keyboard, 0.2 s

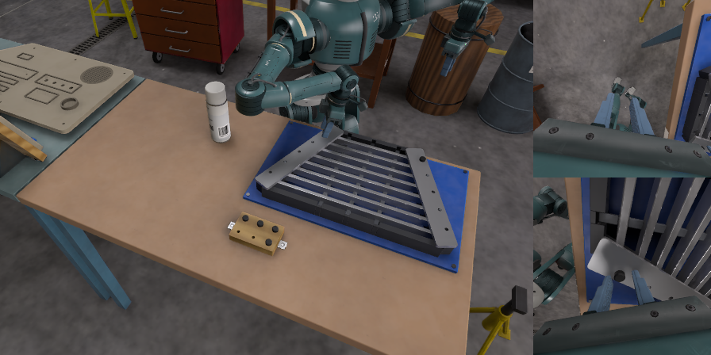R 198 854 959, -19 98 -2, -1 -2 -100, 34. L 620 727 1127, 0 100 0, -64 1 -77, 28. Base. Camera 936, 0 75 66, 100 0 0

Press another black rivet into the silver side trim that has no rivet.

R> d1 r15 w1 i1 e1
